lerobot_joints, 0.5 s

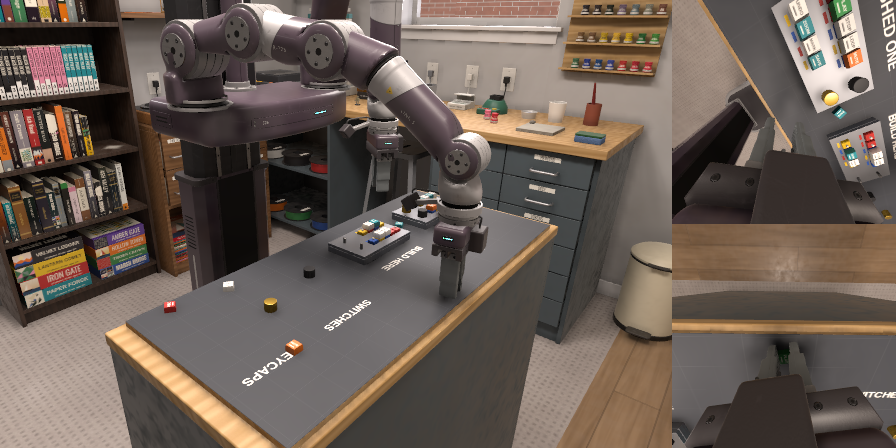R joints -9 78 7 43 0 51 -2, 605 -98 869, 1 0 -100, 20 -98 0, 17. L joints -16 14 50 114 -5 2 73, 293 123 926, 0 0 -100, 79 -62 0, 27. Torso joints 803. Base. Camera 917 -755 1283, -60 69 -40, 75 66 1
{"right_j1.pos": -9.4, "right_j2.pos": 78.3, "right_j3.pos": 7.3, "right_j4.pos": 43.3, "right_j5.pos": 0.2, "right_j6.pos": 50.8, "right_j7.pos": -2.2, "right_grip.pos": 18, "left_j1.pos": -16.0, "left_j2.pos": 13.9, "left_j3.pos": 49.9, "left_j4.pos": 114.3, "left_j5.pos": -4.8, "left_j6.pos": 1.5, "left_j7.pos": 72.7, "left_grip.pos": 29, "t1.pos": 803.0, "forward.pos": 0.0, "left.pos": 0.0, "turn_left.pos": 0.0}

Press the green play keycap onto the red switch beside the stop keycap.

{"right_j1.pos": -10.2, "right_j2.pos": 69.7, "right_j3.pos": 10.3, "right_j4.pos": 50.6, "right_j5.pos": -0.4, "right_j6.pos": 48.6, "right_j7.pos": -5.0, "right_grip.pos": 0, "left_j1.pos": -16.0, "left_j2.pos": 13.8, "left_j3.pos": 50.0, "left_j4.pos": 114.3, "left_j5.pos": -4.9, "left_j6.pos": 1.5, "left_j7.pos": 72.8, "left_grip.pos": 29, "t1.pos": 803.1, "forward.pos": -0.2, "left.pos": 0.2, "turn_left.pos": 0.0}
